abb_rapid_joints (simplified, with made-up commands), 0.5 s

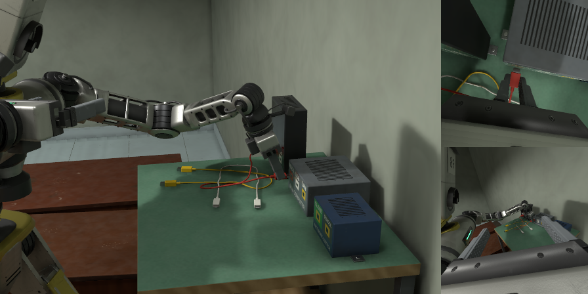R joints 30 52 27 126 -49 77 -19, 301 -210 1230, 23 97 -7, 97 -23 8, 110. L joints 57 40 -40 86 -135 98 44, 574 316 916, 35 13 -93, 33 -94 0, 19. Torso joints 369. Base. Camera 701 -957 1462, -20 92 -35, 98 20 -2
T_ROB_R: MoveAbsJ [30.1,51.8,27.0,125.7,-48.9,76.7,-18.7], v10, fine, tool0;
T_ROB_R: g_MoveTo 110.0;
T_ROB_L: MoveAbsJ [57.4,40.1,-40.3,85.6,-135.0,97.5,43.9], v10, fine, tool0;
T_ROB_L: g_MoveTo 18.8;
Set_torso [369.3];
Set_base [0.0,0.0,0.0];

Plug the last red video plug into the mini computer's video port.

T_ROB_R: MoveAbsJ [30.3,51.9,26.3,125.4,-49.1,76.6,-18.9], v10, fine, tool0;
T_ROB_L: MoveAbsJ [59.4,38.3,-41.2,79.8,-136.0,94.8,41.2], v50, fine, tool0;
T_ROB_L: g_MoveTo 0.0;
Set_base [-0.3,-0.1,0.0];
